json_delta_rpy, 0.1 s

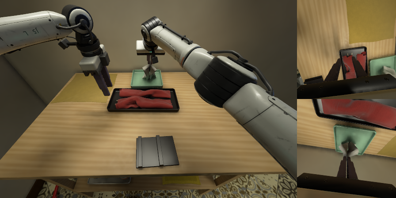R 779 -10 149, 65 1 -76, -1 100 0, 4. L 554 179 128, 10 -5 -99, 99 2 10, 45. Base. Head 0 43. Camera 153 0 440, 73 0 -68, 0 -100 0

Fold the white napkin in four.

{"right": {"position": {"x": 0.5, "y": -2.8, "z": 11.4}, "grip": 0.00}}
